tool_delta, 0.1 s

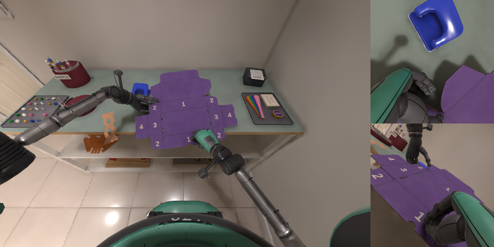R 47 522 303, -27 84 46, -45 -53 72, 0, tips 15 42 123, 24 50 125, 6 49 124, -10 43 56, -22 42 50. L -169 461 506, 91 34 24, 42 -81 -42, 46, tips 14 -16 124, 21 -77 126, 4 -77 125, -12 -78 122, -28 -80 109. Base. Head 0 46. Camera 1302, 0 79 61, 100 0 0

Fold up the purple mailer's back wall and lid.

R500500501500500500500t500501499i499498499m499500501r500499503l501499503 L502509524500500500501t500500500i500500500m500500500 B500500500 E500500
